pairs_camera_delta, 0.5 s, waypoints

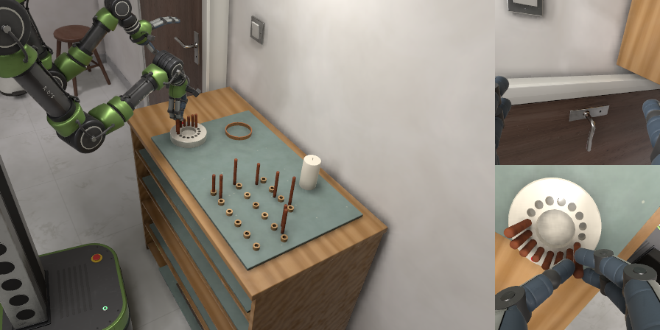R -246 -179 1531, -8 78 61, -33 56 -76, 2, tips 0 -11 145, 12 6 146, -12 11 147. L -298 -479 1613, 74 0 67, -37 84 40, 126, tips 0 75 145, 12 -74 147, -12 -74 147. Base. Camera 1825, 6 -77 -63

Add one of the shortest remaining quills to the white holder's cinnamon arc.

R: position x=+0 y=+5 z=+4 rotation rx=+0.0 ry=+0.1 rz=+0.0 grip=-2 thumb thumb_x=+0 thumb_y=+2 thumb_z=-1 index index_x=+0 index_y=+0 index_z=+0 middle middle_x=+0 middle_y=-3 middle_z=-1 | L: position x=+0 y=+0 z=+0
